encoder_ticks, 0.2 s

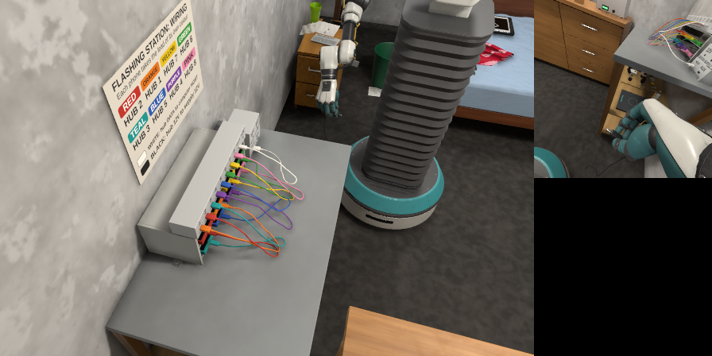R joints -26 31 108 38 -42 12, 310 -312 751, -3 30 -95, 100 -4 -4, 5, tips 17 32 125, 22 54 125, 4 50 122, -10 40 66, -21 39 59. Torso joints 408. Base. Camera 1536 -151 1768, -61 -22 -76, -34 94 0
1752,2400,3275,2486,1573,2184,5,17,32,125,22,54,125,4,50,122,-10,40,66,-21,39,59,408,0,0,2048

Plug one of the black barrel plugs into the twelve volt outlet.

1751,2401,3277,2485,1573,2186,0,17,42,123,21,50,123,4,47,120,-10,40,66,-21,39,59,408,0,0,2048
